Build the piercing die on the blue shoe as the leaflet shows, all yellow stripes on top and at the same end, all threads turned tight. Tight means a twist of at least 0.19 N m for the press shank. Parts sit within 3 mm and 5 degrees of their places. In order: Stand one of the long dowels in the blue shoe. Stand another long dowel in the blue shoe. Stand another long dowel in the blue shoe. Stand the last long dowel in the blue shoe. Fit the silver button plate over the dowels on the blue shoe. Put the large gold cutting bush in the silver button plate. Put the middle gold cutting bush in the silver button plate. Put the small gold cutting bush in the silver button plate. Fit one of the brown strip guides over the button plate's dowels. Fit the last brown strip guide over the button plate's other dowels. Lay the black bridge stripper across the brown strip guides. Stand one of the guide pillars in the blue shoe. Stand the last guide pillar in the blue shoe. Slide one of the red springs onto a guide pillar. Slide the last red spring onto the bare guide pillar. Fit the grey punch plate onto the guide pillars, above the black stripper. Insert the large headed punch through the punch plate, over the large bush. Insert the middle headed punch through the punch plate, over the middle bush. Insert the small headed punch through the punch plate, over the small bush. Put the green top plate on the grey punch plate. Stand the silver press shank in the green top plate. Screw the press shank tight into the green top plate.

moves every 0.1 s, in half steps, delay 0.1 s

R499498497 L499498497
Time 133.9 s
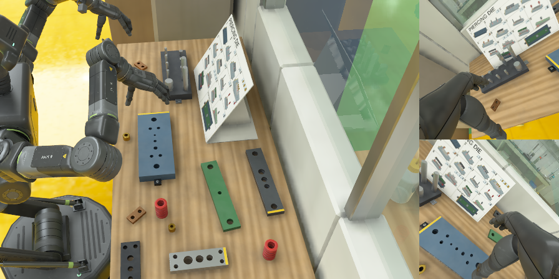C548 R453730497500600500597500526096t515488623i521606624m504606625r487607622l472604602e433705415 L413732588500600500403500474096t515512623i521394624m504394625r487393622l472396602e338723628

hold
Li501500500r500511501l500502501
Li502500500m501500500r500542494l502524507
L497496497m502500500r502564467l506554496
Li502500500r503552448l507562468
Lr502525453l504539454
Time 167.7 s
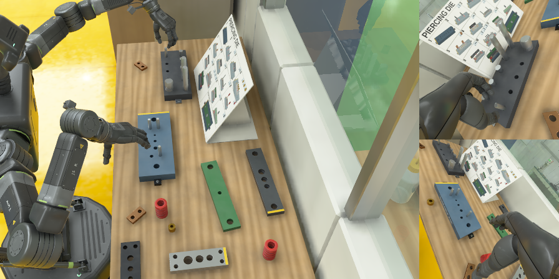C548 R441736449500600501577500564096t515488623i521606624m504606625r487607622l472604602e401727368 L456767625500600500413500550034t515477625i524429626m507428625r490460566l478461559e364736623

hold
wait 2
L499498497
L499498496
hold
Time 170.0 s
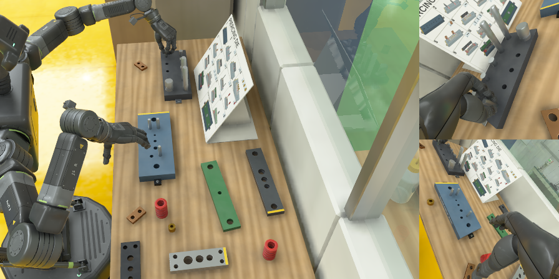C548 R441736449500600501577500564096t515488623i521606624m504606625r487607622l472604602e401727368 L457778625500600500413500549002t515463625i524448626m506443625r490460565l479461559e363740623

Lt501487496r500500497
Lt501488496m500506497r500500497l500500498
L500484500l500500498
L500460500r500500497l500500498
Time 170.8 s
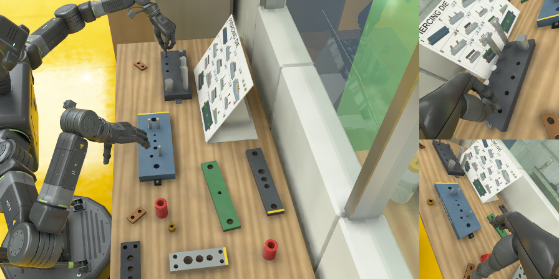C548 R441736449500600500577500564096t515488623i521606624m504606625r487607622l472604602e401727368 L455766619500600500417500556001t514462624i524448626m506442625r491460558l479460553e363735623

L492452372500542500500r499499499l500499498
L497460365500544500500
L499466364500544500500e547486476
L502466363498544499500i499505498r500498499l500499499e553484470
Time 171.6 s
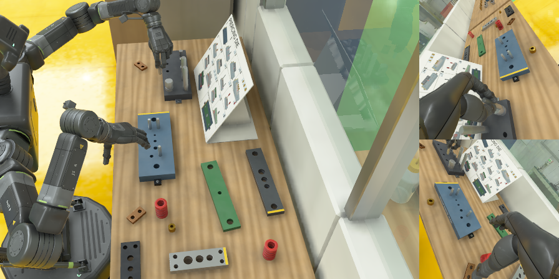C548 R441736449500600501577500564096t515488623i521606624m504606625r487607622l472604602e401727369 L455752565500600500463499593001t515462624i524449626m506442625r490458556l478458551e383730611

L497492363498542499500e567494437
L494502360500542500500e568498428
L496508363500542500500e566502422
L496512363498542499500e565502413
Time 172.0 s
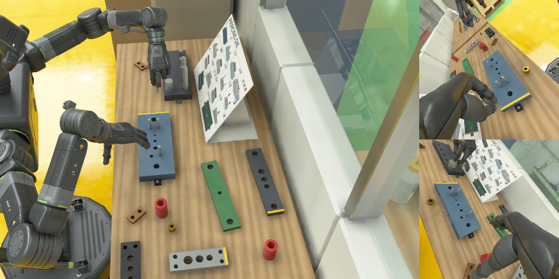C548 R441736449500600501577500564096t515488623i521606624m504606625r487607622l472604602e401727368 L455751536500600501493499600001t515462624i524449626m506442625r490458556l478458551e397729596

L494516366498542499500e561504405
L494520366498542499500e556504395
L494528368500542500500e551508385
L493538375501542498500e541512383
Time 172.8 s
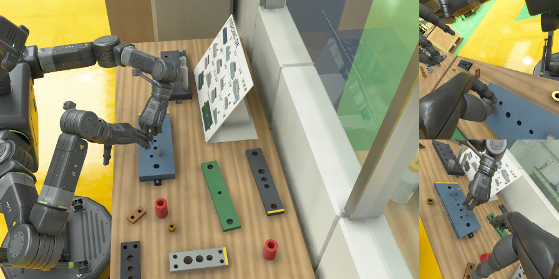C548 R441736448500600501577500564096t515488623i521606624m504606625r487607622l472604602e401727369 L454765487500600500546500589001t515461624i524449626m506442625r490458556l478458551e413731558

L499522485499506497500e503494480
L498508495t500489496m500507496r500499499e501496490
L496500499500500500500
hold
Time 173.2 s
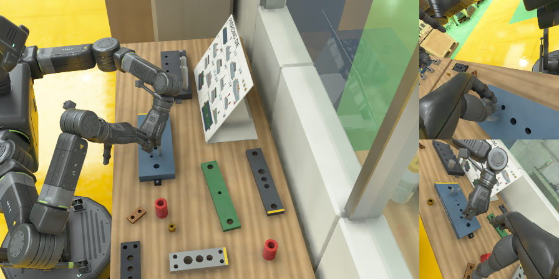C548 R441736449500600501577500564096t515488623i521606624m504606625r487607622l472604602e401727369 L454770484500600500550500587001t514461624i524449626m506442625r490457556l478458551e413730555

L497498501500500500500t501491497i499503498m500507497
Lt501493498i499502499m500506498
hold
L497496503r500500501
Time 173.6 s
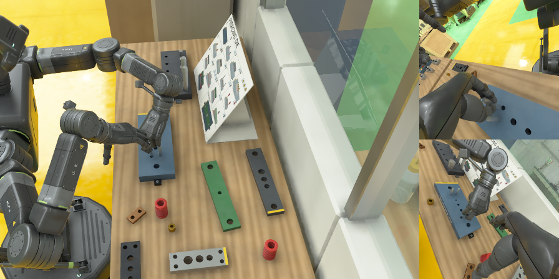C548 R441736449500600501577500564096t515488623i521606624m504606625r487607622l472604602e401727369 L454770484500600500550500587001t514462624i524449625m506442625r490457556l478458551e413730555

L496496505
hold
hold
L497498501
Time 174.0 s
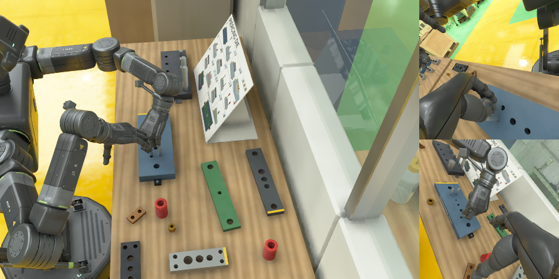C548 R441736449500600501577500564096t515488623i521606624m504606625r487607622l472604602e401727369 L454770484500600500550500587002t514462624i524449625m506442625r490457556l478458551e413730556

Lt501492497r499500499
Lt501491497m499507497
L497500508494500500500
L496502511489500502500i499503499
L496504511489500502500
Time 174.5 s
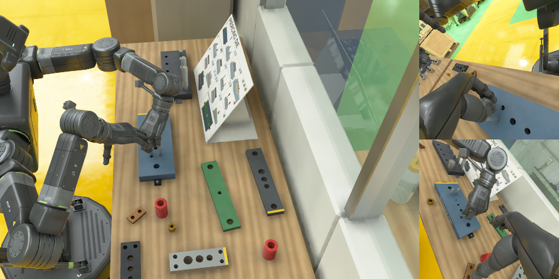C548 R441736448500600501577500564096t515488623i521606624m504606625r487607622l472604602e401727369 L454770485500600497550502587001t514462624i524448625m505442625r489457556l478458551e413732558

L496504505
L497504501t500493498
L498506499
L497510501
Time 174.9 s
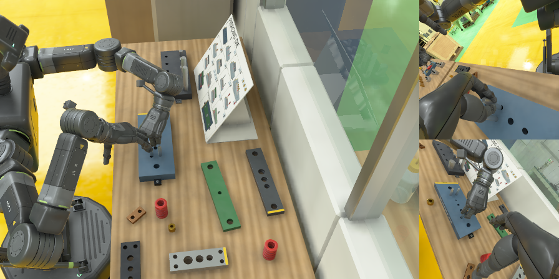C548 R441736449500600501577500564096t515488623i521606624m504606625r487607622l472604602e401727368 L453771486499600494550506586001t514462624i524449626m505442625r489457556l478458551e413734559

L497510501i500502499
L497508503
L497508501
L497508501
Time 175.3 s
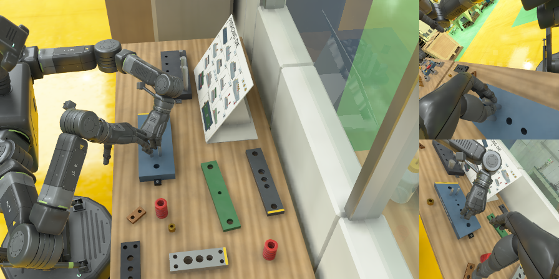C548 R441736449500600501577500564096t515488623i521606624m504606625r487607622l472604602e401727369 L453774486499600494550506586001t514462624i524449625m505442625r489457556l478458551e413735559

L497508501
L497508501
L497508501
L497508501
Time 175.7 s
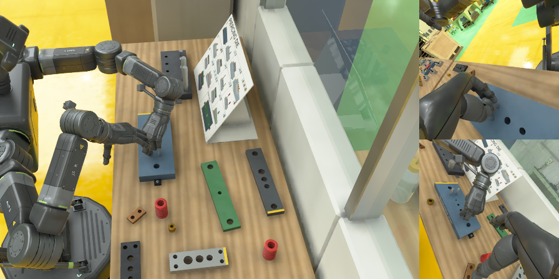C548 R441736449500600501577500564096t515488623i521606624m504606625r487607622l472604602e401727369 L453776485499600494550506587001t514462624i524449625m505442625r489457556l478458551e413736559

L497508501
L497506501
hold
hold
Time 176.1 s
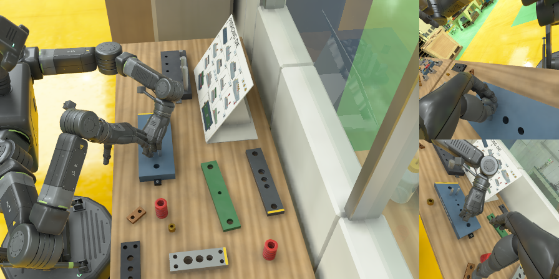C548 R441736449500600501577500564096t515488623i521606624m504606625r487607622l472604602e401727368 L453777485499600494550506586001t514462624i524449625m505443625r489457556l478458551e413737559

Lt500491498
Rr500497501
Ri501500500m501500500r500476499l501488505
Ri502500500m502500500r501442481l504457504 Lt500492497
Rr502439455l507437481
Ri502500500r503460449l506449456
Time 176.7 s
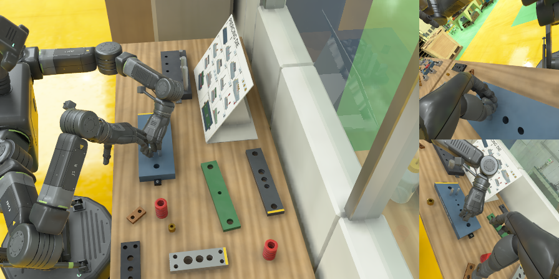C548 R441736449500600501577500564096t515488623i522605624m505606625r487579620l473589608e401727368 L454777485499600494550506587001t514461625i524449625m505442625r489457556l478458551e413737559

Rl503476456
Rr501499487l500498475
Rr500500496l500500494
R503500497498506499500t500503501i500493501m500496500r500501496l500501497 Lt500495499m500504498
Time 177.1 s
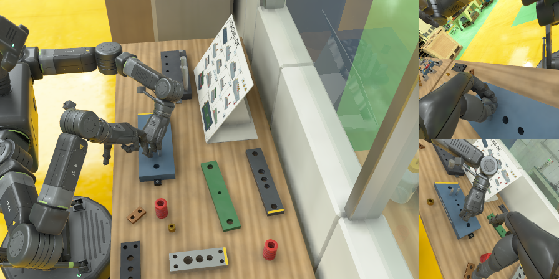C548 R441736449500600501577500564096t515488623i524605624m506606625r490539569l478539562e401727368 L454778485499600494550506586001t514462624i524449625m505443625r489457556l478458551e413737559

R517510481498522499500t500509501i500492501m500491500 L497498501500498500500t500499500i500501500m500501500
R534524463500540500500t500511501i500493501m500488500 L497498501500496500500t500501500i500499500m500499500
R552536442501560498500t500506500i500495500m500495500 L497496501500500500500t500501500i500498500m500498500
R566544428501576498500t500504500i500496500m500495500 L497490501t500502500i500497500m500498500
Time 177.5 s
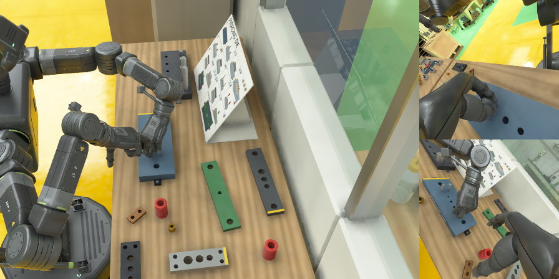C548 R446740443500600500588500548085t515497624i524597626m506596625r490540566l478539560e399729367 L453777485499600494549506587003t514463625i524448625m505441625r489457556l478458551e413737560

R573548420500582500500t500508501i500496500m500496500l501500499 L497470501t500503500i500497500m500498500
R576550419498584499500t500502500i500500499m500499500 L495448507501498498500t500507500i501489500m500494500r500501502l500501501e499466504
R576550419498586499500i500499500m500499500 L488430521501488498500t501508500i500487500m500492500r501503503l501503503e493456532
R575550420499588497500 L478424545501474498500i499490500m501494500r500501505l500501504e484456571
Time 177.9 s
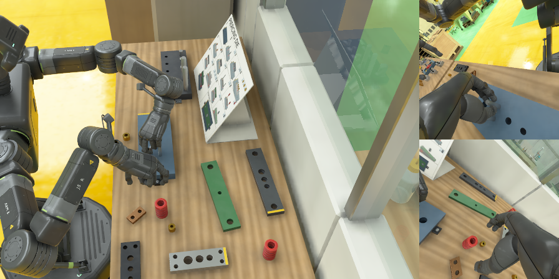C548 R461750427500600500600500493076t515502625i524593625m506593625r490540566l479539559e399731367 L453771486499600494548505587013t514468625i525441625m505437625r490458557l478458551e413732562

R575550420499586497500 L461434575502454501500m501499500r500501503l501502504e462462620
R576550419498586499500 L448446600502440501500m501501500r500499505l501501506e439464648
R576550419498586499500 L440456615502434501500r500501505e419466652
R576550419498586499500i500501500 L438462616500434500500r500501505e402462639
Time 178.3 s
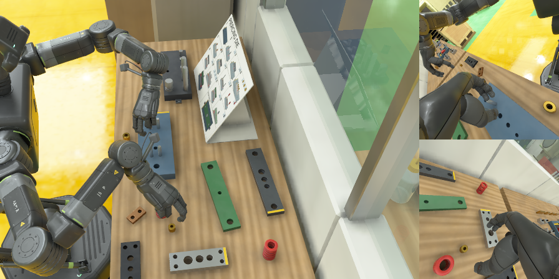C548 R477761410500600501578501438078t515500624i524593625m506593625r490540566l479539559e406733371 L445758502502600496517504599023t515472625i524434625m506434625r490459562l479461557e401724590

R572552422498582499500 L439466612501436503500
R567554424498578499500 L439466612501434503500
R556552439496566499500 L440466615501434503500
R541546457497550497500 L440466615501434503500e373478578
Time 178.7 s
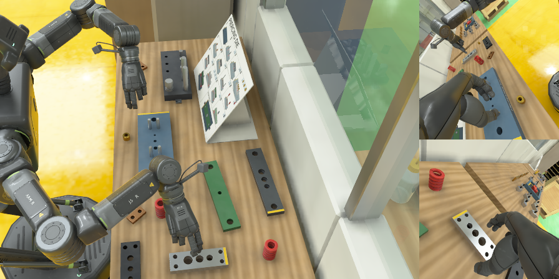C548 R491772394499600501533501406078t515500624i524594625m506593625r490540566l479539559e417735379 L434752525503600498470503595023t515472625i524434625m507434625r490460566l479461559e377718613

R523538476499532497500e527506526 L440464615501434503500e370482562
R510530489499518497500 L440464615501434503500e373496553
R504514495 L440464615501434503500e377506541
R500506500500502500500 L441468613501436504500e388512528
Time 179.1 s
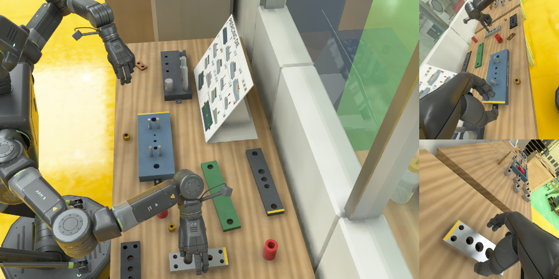C548 R496779389501600500513500401078t515500624i524594625m506593625r490540566l479539559e420736383 L422745549503600499430503572023t515472625i524434625m507434625r490460566l479461559e351717624

L444466612501436504500
R497496501 L448468605501440503500
L457474586503452503500
L468480567503462503500
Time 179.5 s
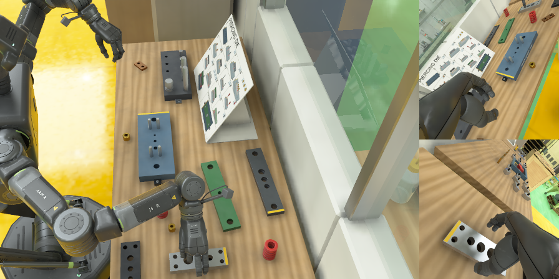C548 R496780389500600500513500401078t515500624i524594625m506593625r490540566l479539559e420736383 L411739570502600499407502536023t515472625i524434625m507434625r490460566l479461559e332722628

L476484549501472503500
L484488534501480503500
L490492518
hold
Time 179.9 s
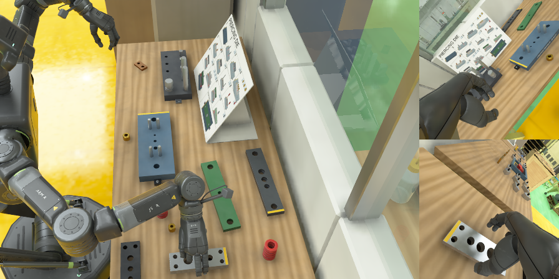C548 R496780389500600500513500401078t515500624i524594625m506593625r490540566l479539559e420736383 L406736580501600500402501518023t515472625i524434625m507434625r490460566l479461559e328724628

hold
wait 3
L498500499
hold
hold
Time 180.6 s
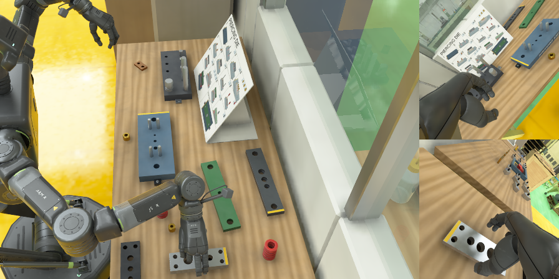C548 R496780389500600500513500401078t515500624i524594625m506593625r490540566l479539559e420736383 L406736580500600500402500518023t515472625i524434625m507434625r490460566l479461559e328724628

L498498499
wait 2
R497504503
R496512505
R494522506
R494528504
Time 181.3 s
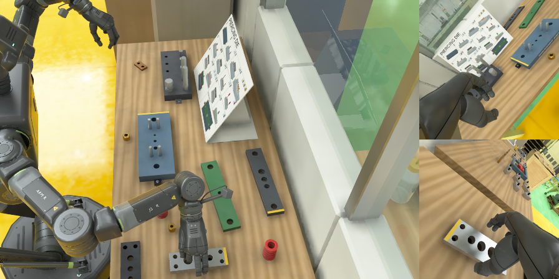C548 R496782390500600500513500401078t515500624i524594625m506593625r490540566l479539559e420737383 L406736580500600500402500518023t515472625i524434625m507434625r490460566l479461559e328723628

R495528502
R497524501
R498514499
hold
